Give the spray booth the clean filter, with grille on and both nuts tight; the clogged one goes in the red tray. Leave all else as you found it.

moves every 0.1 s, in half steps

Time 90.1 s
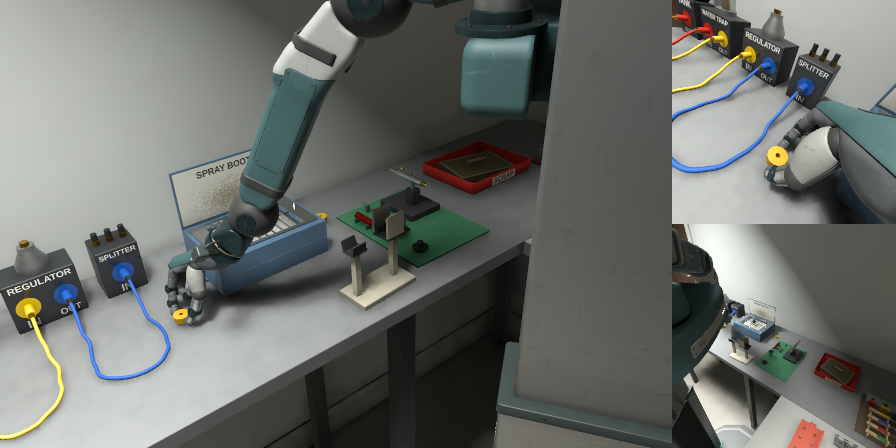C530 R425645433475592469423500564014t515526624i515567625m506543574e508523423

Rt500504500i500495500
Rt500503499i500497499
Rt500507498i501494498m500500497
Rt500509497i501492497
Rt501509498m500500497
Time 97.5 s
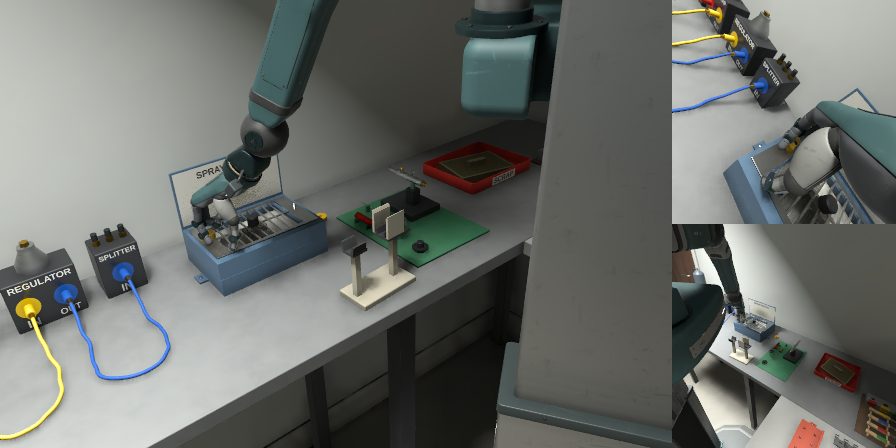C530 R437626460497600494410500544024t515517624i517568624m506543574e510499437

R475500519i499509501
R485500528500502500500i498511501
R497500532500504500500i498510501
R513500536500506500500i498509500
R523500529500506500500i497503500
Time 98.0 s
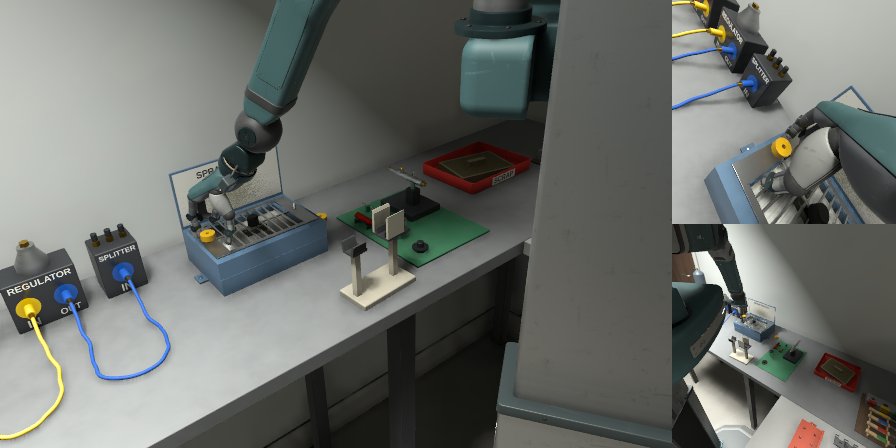C530 R436626466498600495411500546031t515517624i516583626m506543574e511502439

R530500515500506500500i498499499
R528500501i498496500
R524500489500500500500i499495500
R521500481i500493500
R511498474500496500500i502493500
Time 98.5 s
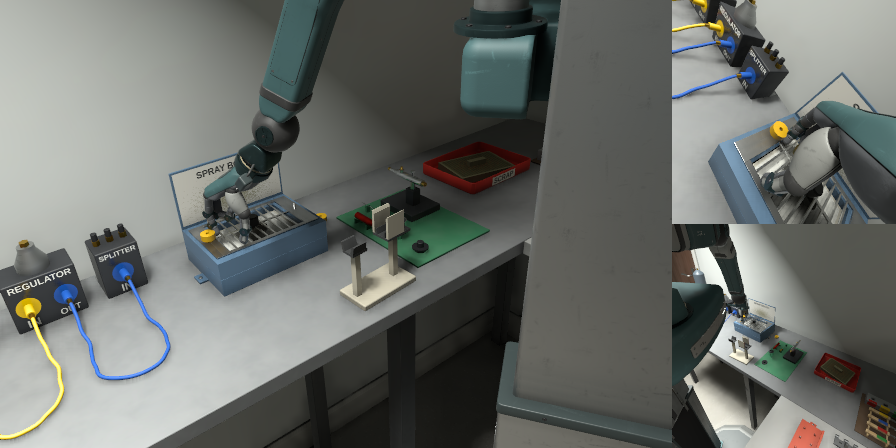C530 R442626465497600494412500547031t515517624i513582625m506543574e512498440

R501500470i502492500
R487500466500494500500i502493500
R475500469500492500500i502497500
R467502483i502501500
R468502499i501504500
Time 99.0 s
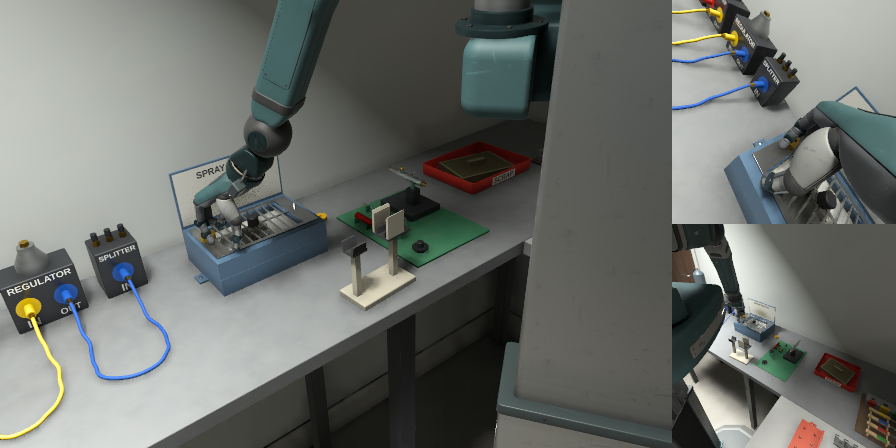C530 R438626459497600494410500544024t515517624i516569625m506543574e510498437

R472500511500500500500i500506501
R475500519i499508501
R485500528500504500500i498510501
R497500532i498510501
R503500528500504500500i498508500
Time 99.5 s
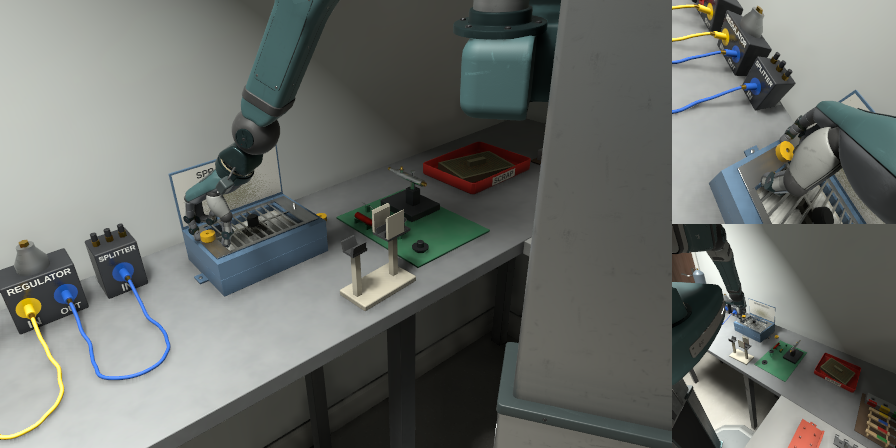C530 R434626463498600495410500545029t515517624i517579626m506543574e510502438

Ri498502500
hold
Ri498498500
R502500500i500496500
R510500508502500500500i500495500
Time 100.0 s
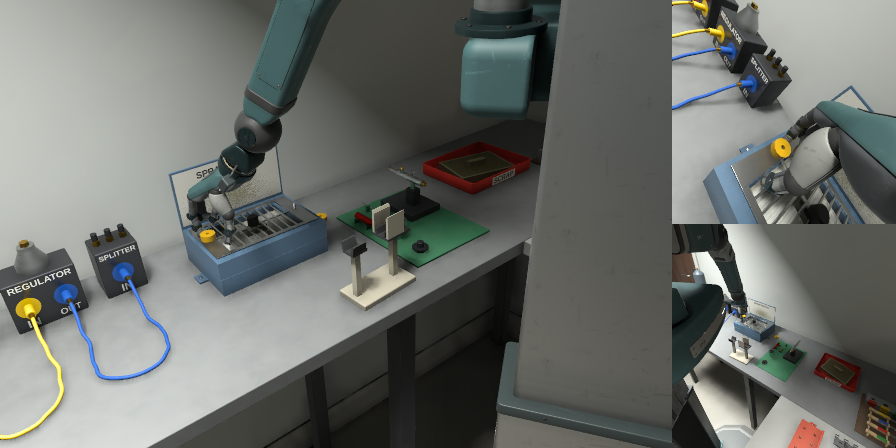C530 R435627466497600495411500546030t515517624i514581626m506543574e511502439

R520498513504498498500i501495500
R526498509504496498500i501494499
R528500501504496498500i501493499
R528500491504494498500i501492499
R525498483504492498500i501491499
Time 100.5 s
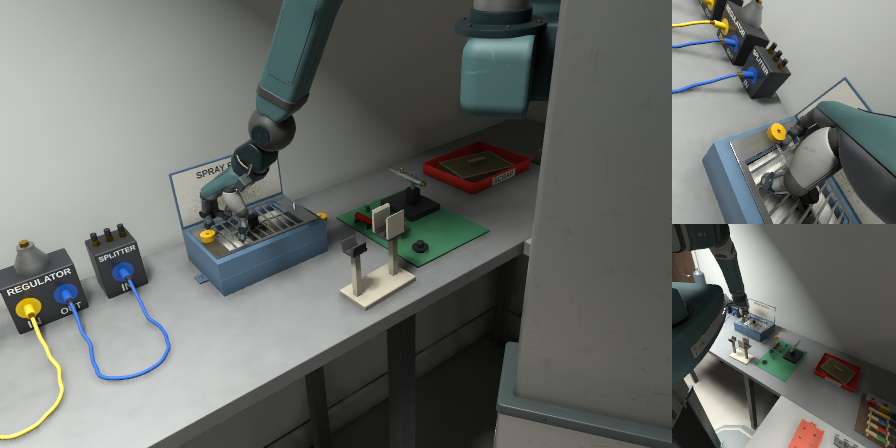C530 R441627467499600499409500542029t515517624i514579625m506543574e512499440

R515498474504490496500
R505500468504488496500i502494500
R495502464504486498500
R483502465506486498500i501500501
R469500475504486498500i500503501
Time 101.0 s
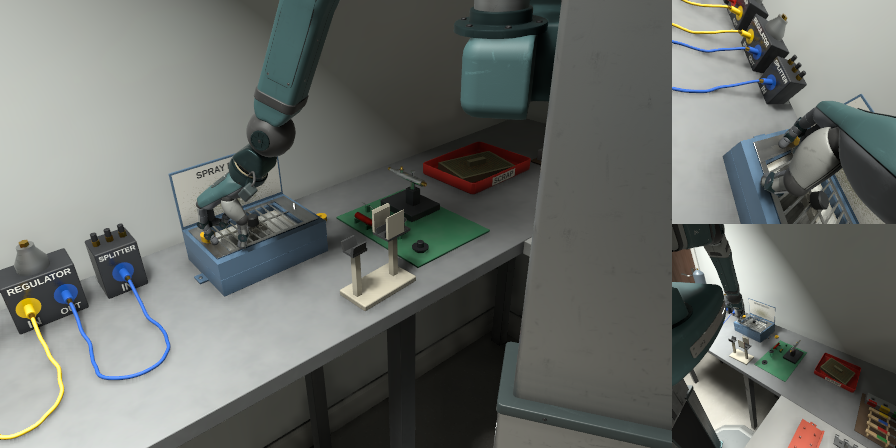C530 R440627460501600503405500532026t515517624i516572625m506543574e510497437

R460498487504488498500i499504500
R460500509504492498500i499504500
R465500527504496500500
R489500534504498500500
R511498530504498500500
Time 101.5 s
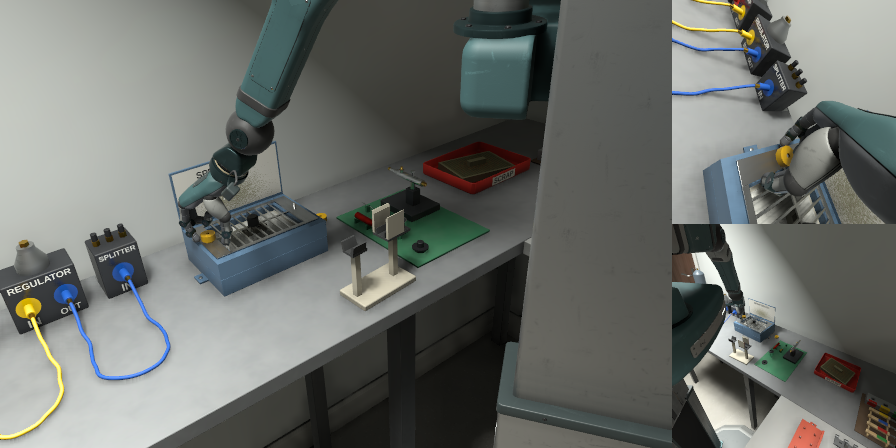C530 R433627463502600507404500527028t515517624i515576625m506543574e510503437

R521498523506498500500
R521500517504498498500
R524500515504498498500i500496500
R526500515504498498500i500493500
R532500509i500491500
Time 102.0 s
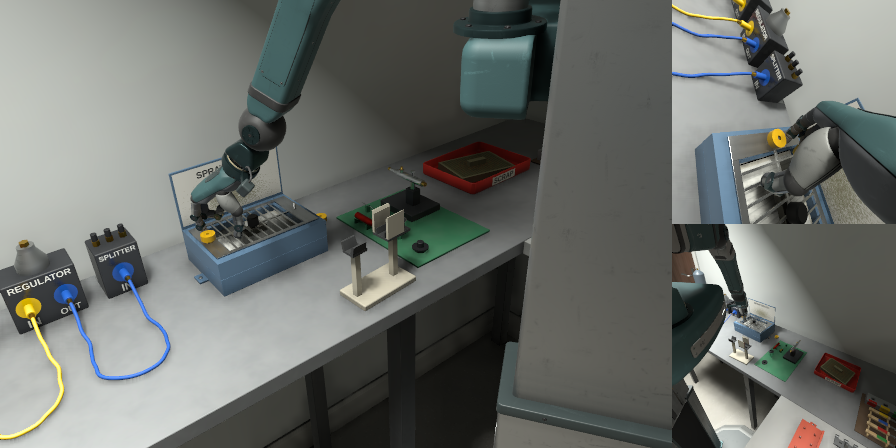C530 R438626468503599511403500525031t515517624i515583626m506543574e511501440

R530500505i501490499
R495500516500502500500i501490499
R459500525
R458500491500496500500i501500500
R480500451500490500500i500503500
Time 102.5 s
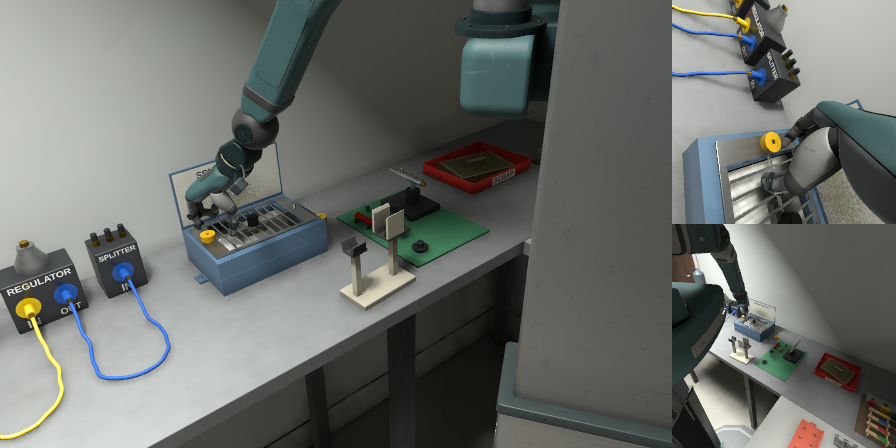C530 R434627469503599511403500523026t515517624i516573625m506543574e511504440

R503498462i500504500
R520500499500502500500
R526500515i500498500
R528500515500504500500i500494500
R532500509500504500500i500492500
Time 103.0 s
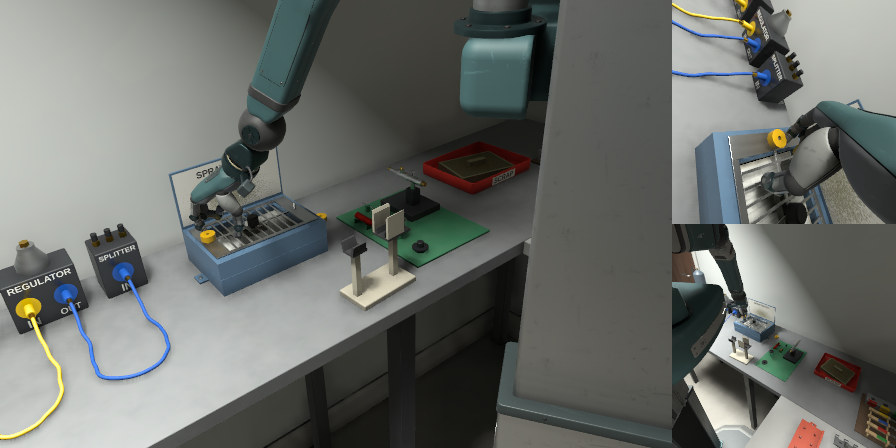C530 R438626469503599512403500524031t515517624i514583625m506543574e511501439

R530500505i501490500
R497500518500502500500i501489500
R461500525
R458500491500496500500i500497500
R480500451500492500500i500502500
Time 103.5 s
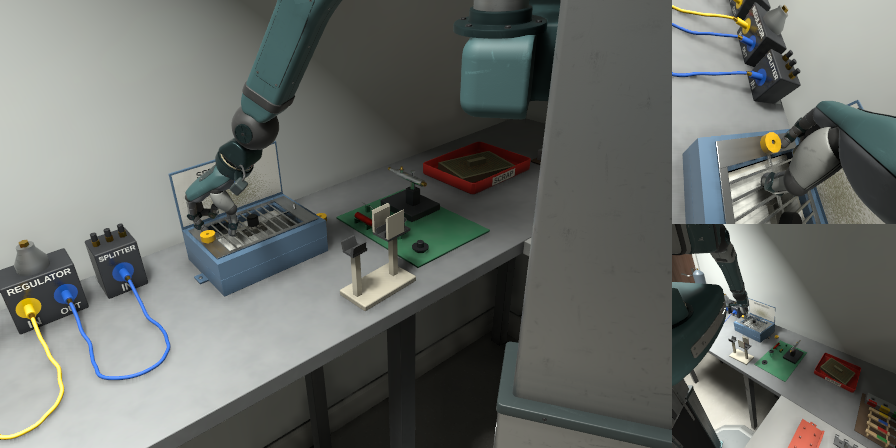C530 R434627469503599512403500523026t515517624i515573625m506543574e511503440

R505500464i500504500
R520500499500500500500
R526500515500504500500
R528500515500504500500i501494500
R532500507i501492500
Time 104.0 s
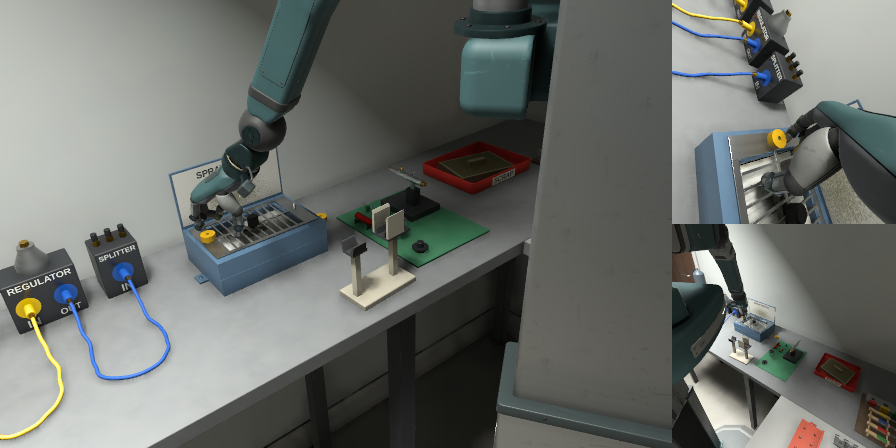C530 R438626469503599512403500524032t515517624i515584626m506543574e511501439

R530500505500504498500i501489499
R497500518i501489499
R463500525i501489499
R458500491500496500500i500497500
R476500449500490500500i500502501
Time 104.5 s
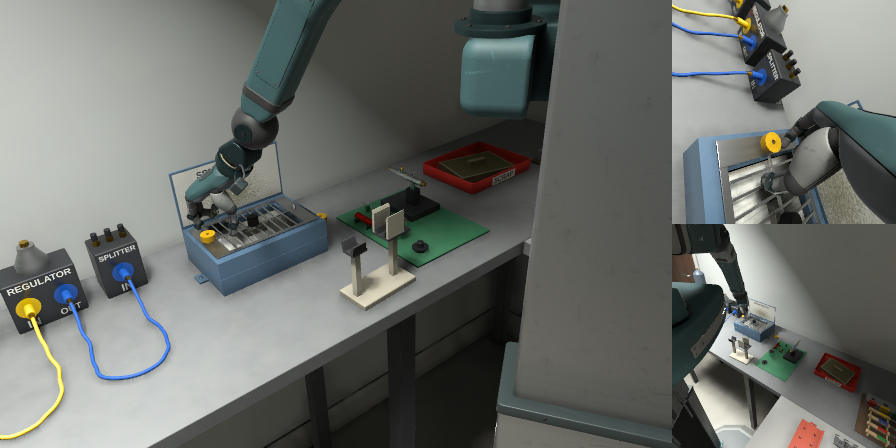C530 R435627471503599512403501524026t515517624i516572625m506543574e511503440

R493500454i500504501
Ri500502500
R502500496
hold
R500498500502496500500t500504500
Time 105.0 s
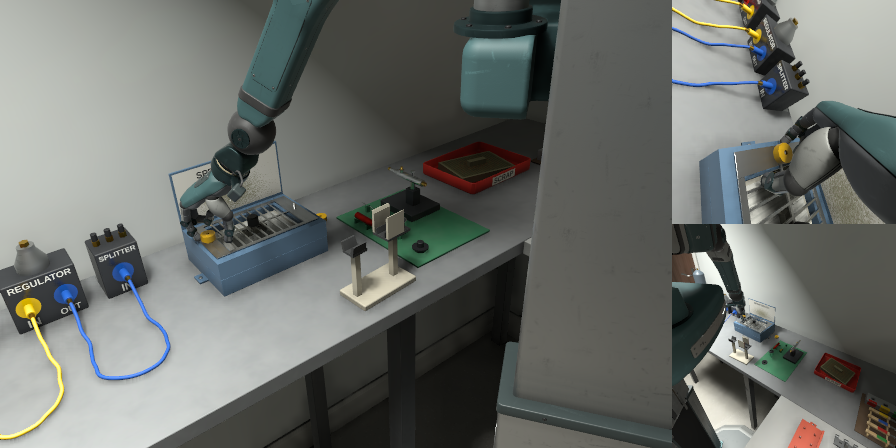C530 R434627465503599512402500521028t515517624i515577625m506543574e510503437

R496498500514482498500t501508499i501492499m500500499
R492502502526466497500t502518497i502482497m500500497
R490504504534458499500t502528492i503472492
R490504504536460501500t502523493i503476493m500500497
R496502502524474501500t501517494m500500497
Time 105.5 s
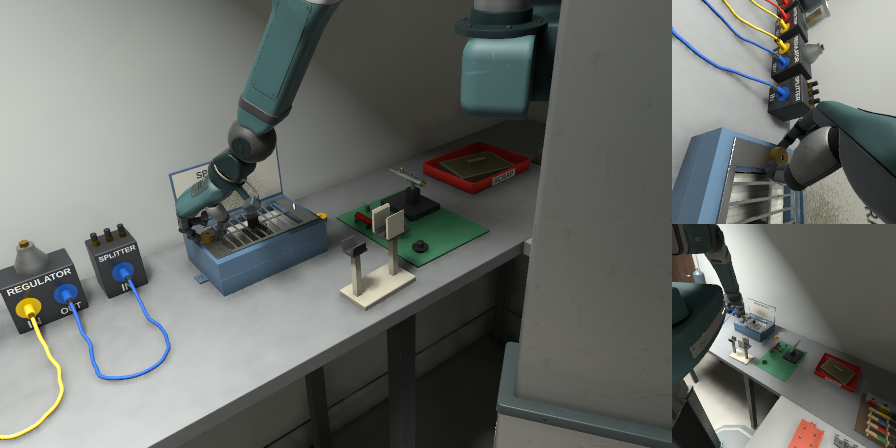C530 R432627466498594534400500493009t517530622i516566624m506543571e510504436

R498500502506492500500t500520493i503480493m500500497
R496500504486514500500t500524491i503476491m500500497
R494498508472532499500t499525491i503475491m500500497
R496498510468540501500m500500497
R498500510468542505500
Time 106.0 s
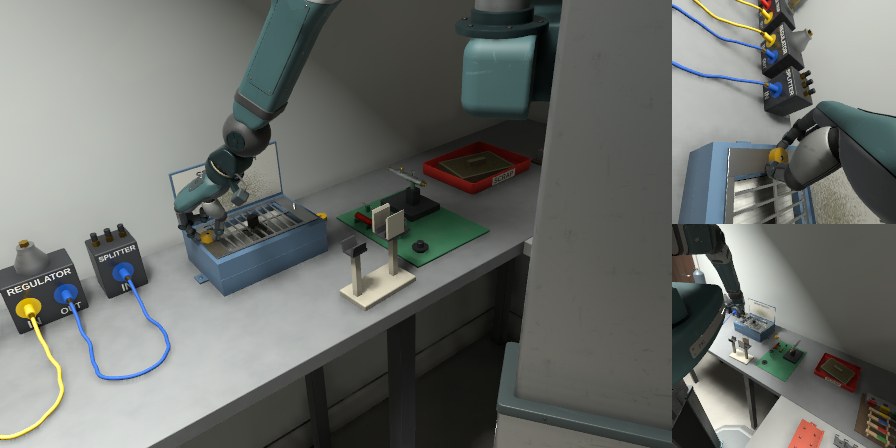C530 R431627466502597523400501507008t518530623i517564624m506543567e510505437

R500500512468544507500t500526490m500500497
R500500512470544509500
R502500512470544511500
R504500514472544511500t505526490i502478492m500501499
R506500514472544515500
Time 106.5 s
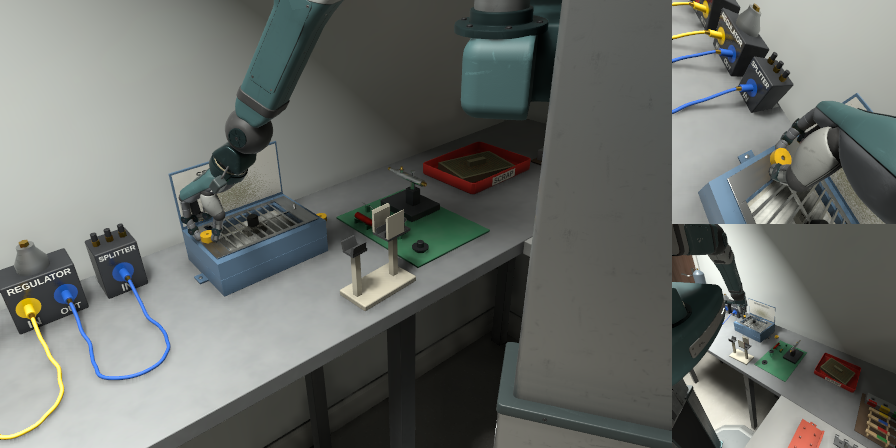C530 R431627466496600493412500547007t511531623i519562624m506544564e511505438

R508500514473544517500
R508502514473544519500t509526490i499479491m500501499
R508502514473544521500
R512502514473542525500t511526490
R516504515475542529500
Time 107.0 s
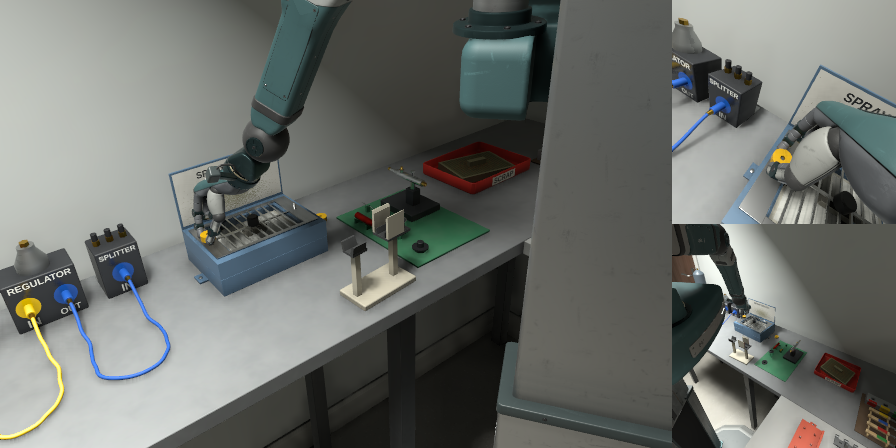C530 R430627466471593476436499576008t517530623i515562624m506545562e511505440

R518504509475540533500
R518504507475538535500i504480492
R518506507475536539500
R518506507477532541500
R516504507485520530500
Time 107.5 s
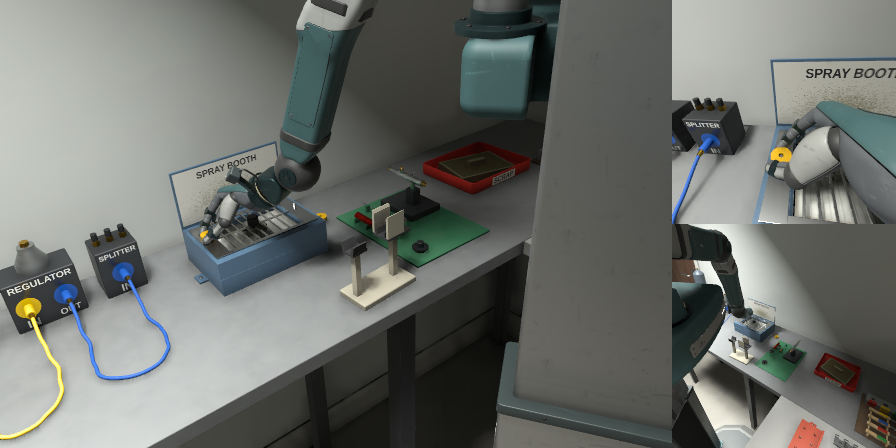C530 R431627467438573473459499591008t518531623i518563625m506545562e512511441

Rt503525490i501478491
hold
hold
Rt502519493i501483494
Rt501507498i501494498
Rt500499500i501501500
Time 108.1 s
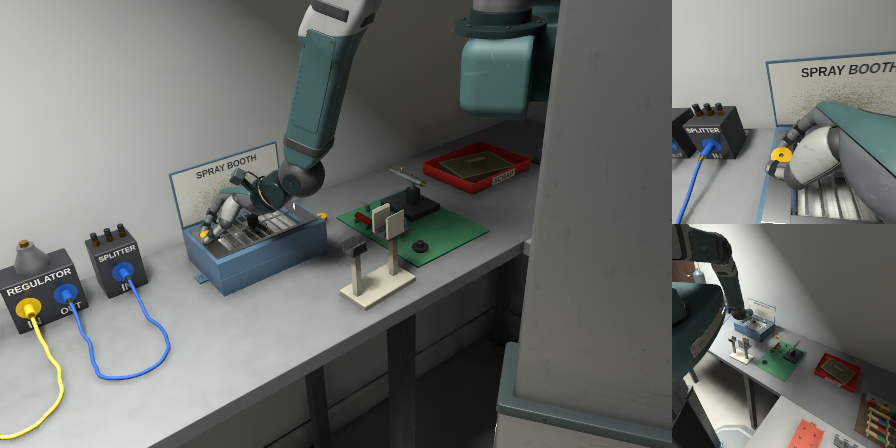C530 R431627467433569473462499592008t517531623i517564625m506545562e512513441

Rt500497500i501503500
Rt500496500i500504500
Rt498489500i499510500m500499505
R502498502t497488500i498511500m500498507
Ri498506500m500499508
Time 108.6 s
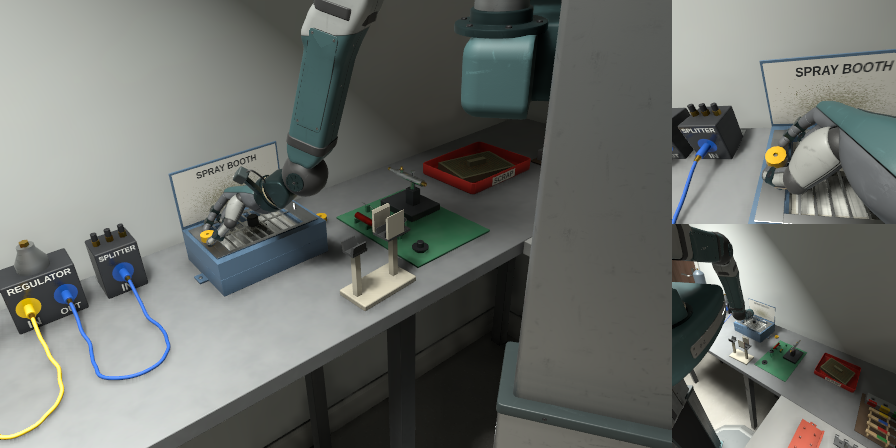C530 R432627468433569473463500593024t517520624i517574625m506544566e512512441

Rt499497500m500500506
Rm500500505
Rt500502501
Rm500500502
hold
hold
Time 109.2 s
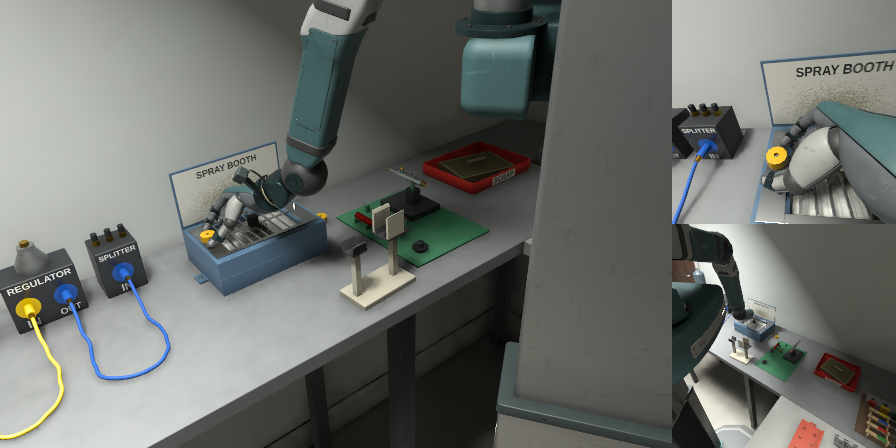C530 R432627467433569473463500593027t515518625i515576625m506543574e512512441

hold
R500498500502498496500t500501500
R496496500511484476500t500504499i500498500
R492494500521470455500t501512498i501489499m500500498
R490494498528458449500t500504499i500497500m500500501
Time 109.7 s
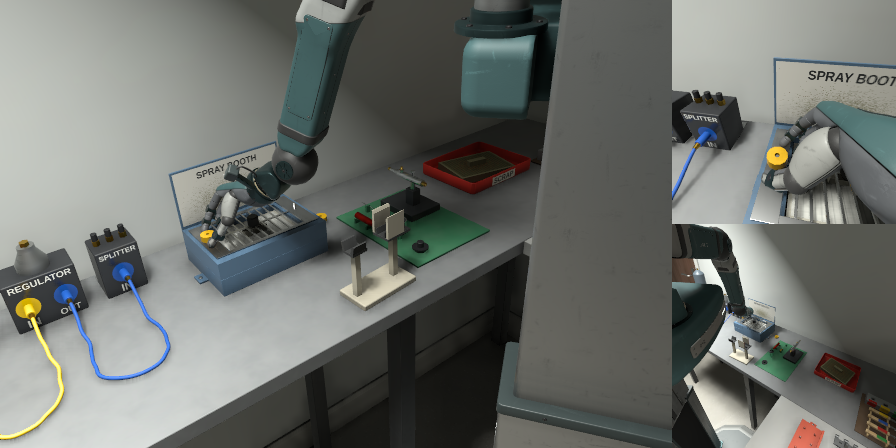C530 R432627467448581473453500588021t516522624i516573625m506544574e512508441

R490494498531454455500t500513498i501488498m500500498
R492494498531452461500t499496501i499503501m500500501
R492496496531450467500t499495501
R492496496533448473500t499493501i499506501
R494498494533446477500m500500501
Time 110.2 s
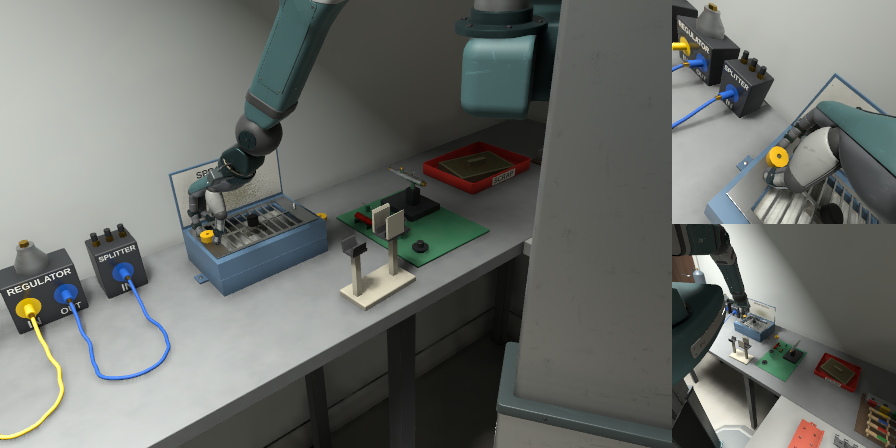C530 R431627467487598484422500562019t515523624i515571626m506543574e511505440

R496498494535446481500t500499500
R498500492534446485500
R498500492536446489500
R500500492538446491500
R500502492542446495500
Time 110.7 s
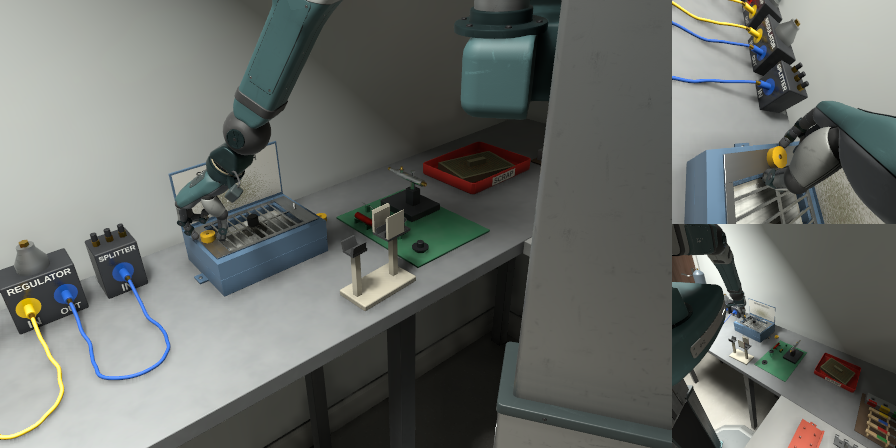C530 R431627467502598519401500512022t515521624i515573625m506543574e510505437

R502502492540452499500t500505500i500495500
R502502494526470501500
Ri500495500
Rt500504500i500495500
Rt500504500i500495500
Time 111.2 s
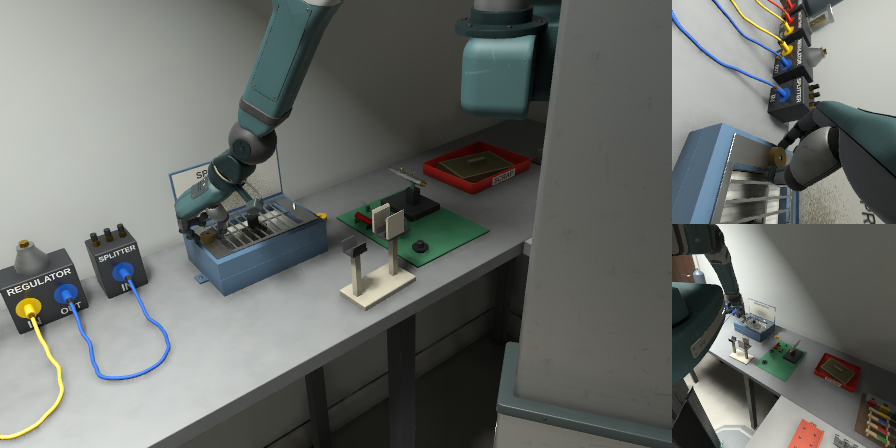C530 R431627466496592538401500489015t515526624i515568626m506543574e510505436

Ri500495500
Rt500499500i500499500
Rt500509498i501490497m500500499
Rt502520494i503480493m500500497
Rt503528490i505474489
R502498500498502500500m500500497
R502498500490510500500t503527490i501474489m500500497
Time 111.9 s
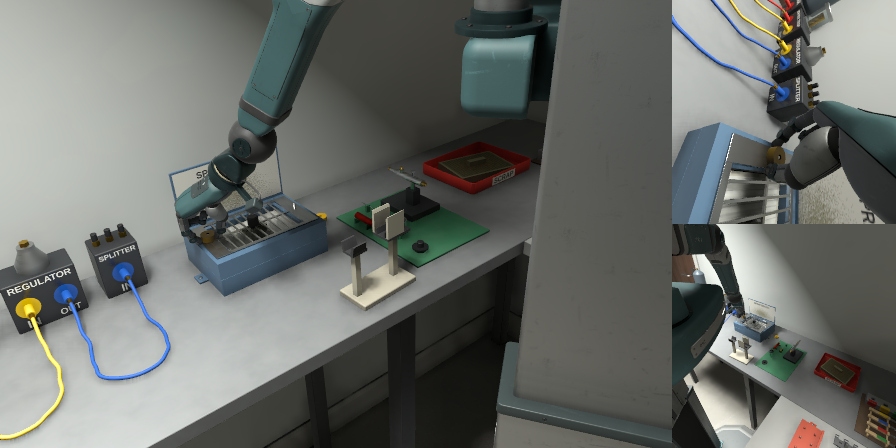C530 R431627467496593537401499490009t516528624i529561625m506544571e510505436

R502500498482518497500t503528490m500500497
R502500498478524497500t506528490m500500497
R500496504478526499500
R500496508480526501500t514527490i500477490m500500497
R502496510480528503500
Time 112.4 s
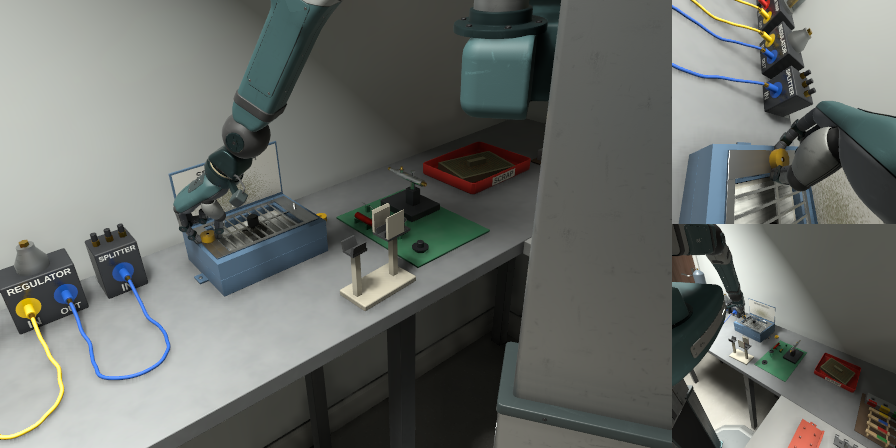C530 R431627466502598520401500510009t508528624i518561625m506544567e510506437

R502496510480528503500t516528490m500500497
R504496510480528503500i504478491m500500497
R506496510482528505500
R506496510482528507500
R506498508482528507500t514529489m500501499
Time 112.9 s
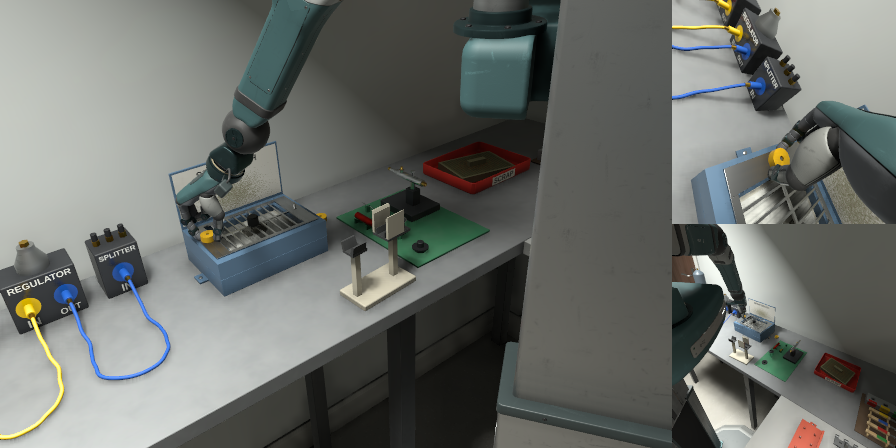C530 R431627466501600502406500534010t511528624i516562625m506544563e510506438

R506498508482528507500
R506498508482528509500
R508498508484528511500t515528489m500501500
R508498508484528511500
R508498508482528511500
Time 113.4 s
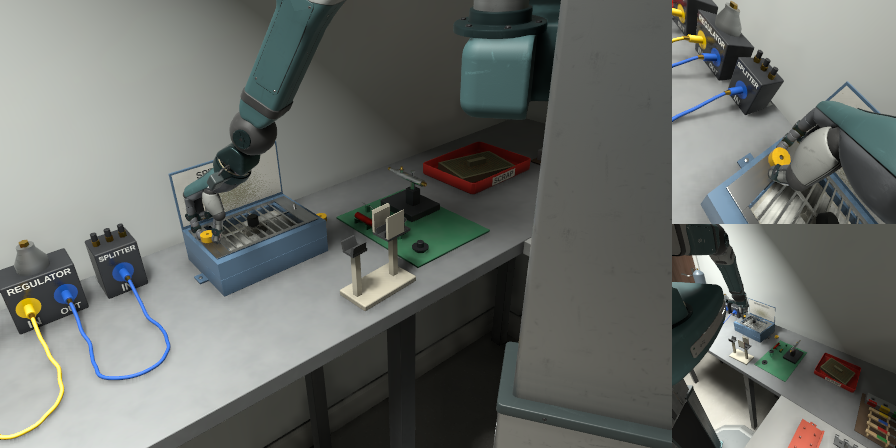C530 R431627467491599487417500556010t511529624i516563625m506545563e511505439

R508498508484528513500
R508500508483528515500t516528489i503476490
R508500508483528515500
R510500508483528515500
R510502508483526517500t519528489i504475491
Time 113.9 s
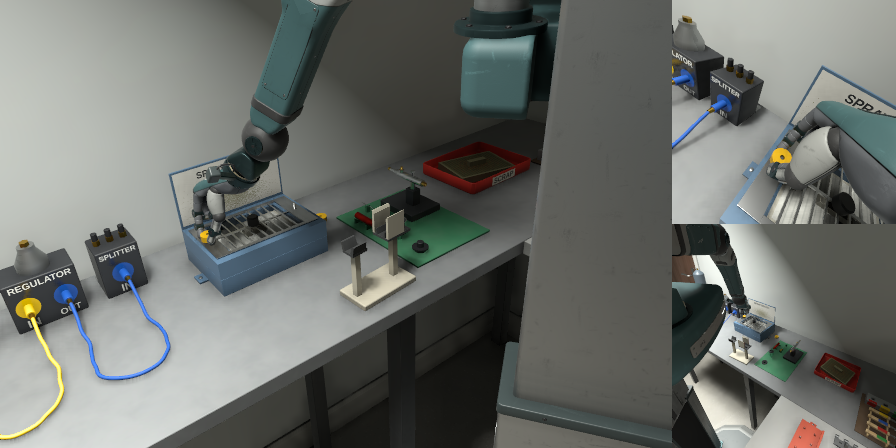C530 R431627466474594477433500574008t519532623i515563625m507545563e511505440

R514502510483526519500t507523491i504476491
R518502509483526521500t494517493i505474489
R520504503485524522500t490505499
R524502501485522524500i504479490
R526504501485522526500
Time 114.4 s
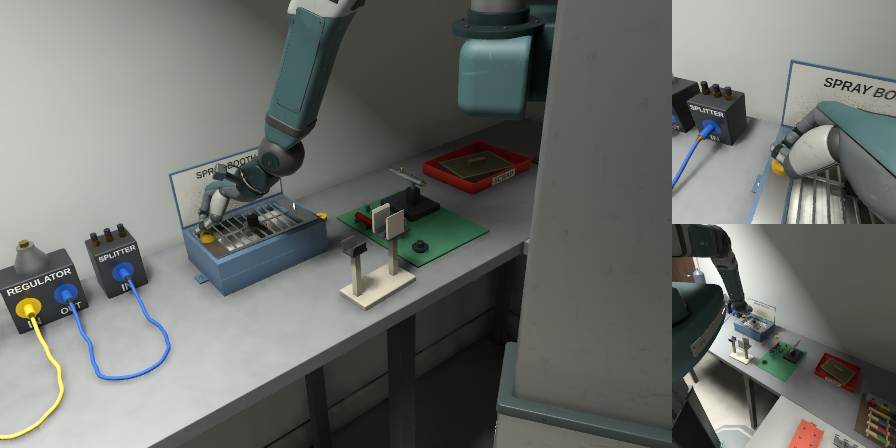C530 R429627467453584473449499586000t526553616i516557624m507545563e512508441

R524506501485520528500
R524506499487518528500
R522504499491512518500
hold
hold
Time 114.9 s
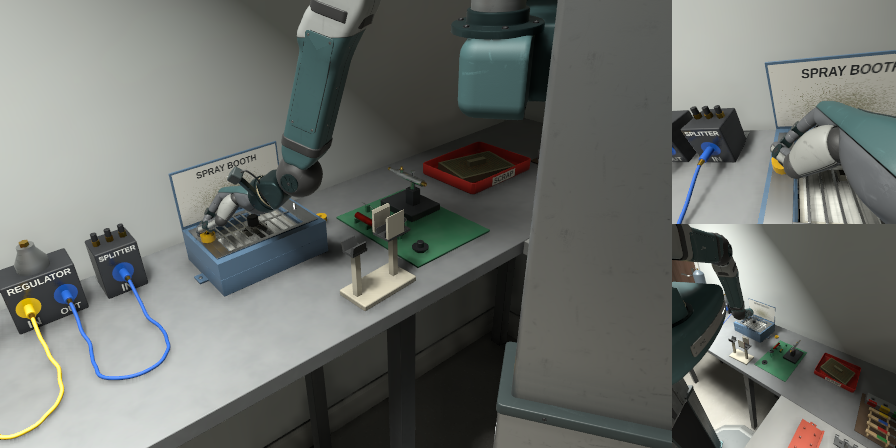C530 R430627467432568473463500593000t526552616i518557624m507545563e512513441

Rt493500500
Rt492493503i501488494m500499502
Rt490478507i499505500m500498507
Rt490467508i498517501m500500508
Rt489464508i497518501m500501507
Rt487463506i498515501m500500506
Rt486468502i499506500
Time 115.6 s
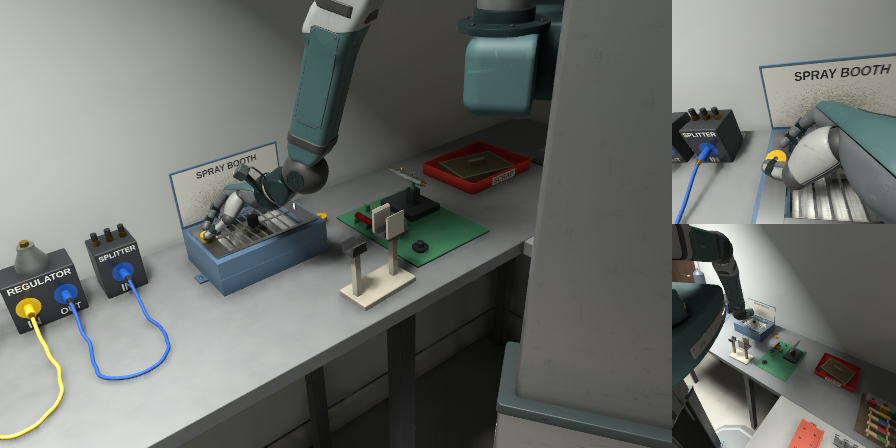C530 R433627468432568473463500593022t518522624i515575625m507545572e512512441

Rt494488500i500501500
Rt499501500i500499500
Rt500507500
Rt500508500
Rt500507500
